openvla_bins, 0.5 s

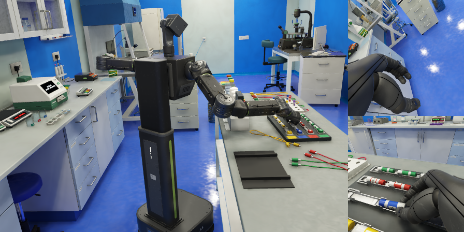R 636 24 1600, 7 47 88, 100 -5 -5, 2, tips 13 28 104, 13 48 105, 6 36 59, -8 34 52, -18 33 47. L -255 -252 2302, 6 95 32, 10 31 -94, 36, tips 13 -15 105, 20 -64 105, 6 -64 105, -8 -34 55, -18 -33 50. Base. Camera 614, -6 -95 -32

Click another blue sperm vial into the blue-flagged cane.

127 119 125 128 128 128 0 128 128 128 128 128 128 128 128 127 128 128 126 128 128 127 128 128 128 128 128 128 114 128 128 128 128 128 128 128 128 128 128 128 128 128 128 128 128 128 128
